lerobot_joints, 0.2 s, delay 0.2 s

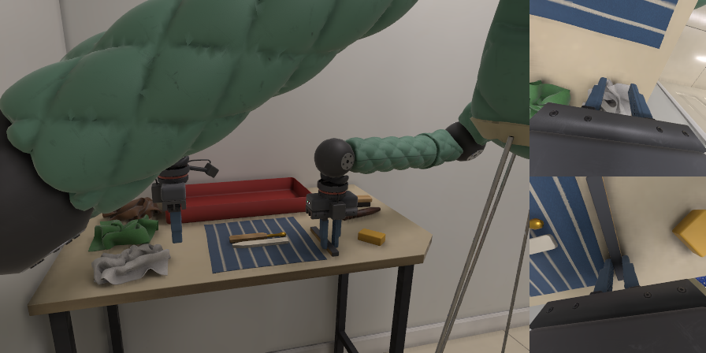R joints 37 25 -82 116 40 -95 112, 462 56 19, 1 0 -100, -47 -88 0, 17. L joints 29 55 -50 109 56 -86 -75, 643 359 72, 0 0 -100, -89 46 0, 40. Torso joints 865. Base. Camera -55 697 417, 73 -62 -28, -65 -76 0
{"right_j1.pos": 37.1, "right_j2.pos": 25.4, "right_j3.pos": -81.6, "right_j4.pos": 115.5, "right_j5.pos": 39.7, "right_j6.pos": -94.8, "right_j7.pos": 111.9, "right_grip.pos": 16, "left_j1.pos": 28.8, "left_j2.pos": 55.4, "left_j3.pos": -49.8, "left_j4.pos": 109.2, "left_j5.pos": 56.3, "left_j6.pos": -86.4, "left_j7.pos": -74.7, "left_grip.pos": 36, "t1.pos": 865.4, "forward.pos": 0.0, "left.pos": 0.0, "turn_left.pos": 0.0}

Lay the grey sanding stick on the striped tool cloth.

{"right_j1.pos": 37.2, "right_j2.pos": 25.4, "right_j3.pos": -81.3, "right_j4.pos": 115.7, "right_j5.pos": 40.1, "right_j6.pos": -95.1, "right_j7.pos": 111.9, "right_grip.pos": 0, "left_j1.pos": 28.8, "left_j2.pos": 55.4, "left_j3.pos": -49.7, "left_j4.pos": 109.2, "left_j5.pos": 56.3, "left_j6.pos": -86.4, "left_j7.pos": -74.8, "left_grip.pos": 36, "t1.pos": 865.4, "forward.pos": -0.2, "left.pos": 0.0, "turn_left.pos": 0.0}
